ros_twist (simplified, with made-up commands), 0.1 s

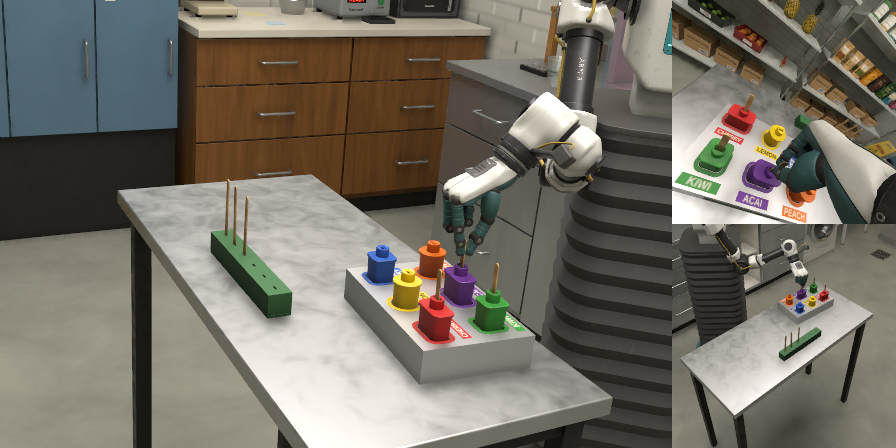R 502 -322 138, 6 -3 -100, 47 -88 5, 0, tips 15 39 124, 17 52 126, 6 45 63, -10 43 56, -22 42 51. Base. Camera 1759 -248 641, -91 -20 -36, -24 97 7

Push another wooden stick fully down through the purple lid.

twist: {linear: {x: 0.004, y: -0.003, z: -0.003}, angular: {x: 0.00, y: 0.00, z: 0.00}}
gripper: {position: 0.000}
thumb: {thumb_x: -0.001, thumb_y: -0.025, thumb_z: 0.001}
index: {index_x: -0.011, index_y: 0.028, index_z: 0.002}
middle: {middle_x: 0.000, middle_y: 0.000, middle_z: 0.000}
ring: {ring_x: 0.000, ring_y: 0.000, ring_z: 0.000}
little: {little_x: 0.000, little_y: 0.000, little_z: 0.000}
cmd_vel: {linear: {x: 0.000, y: 0.000}, angular: {z: 0.00}}
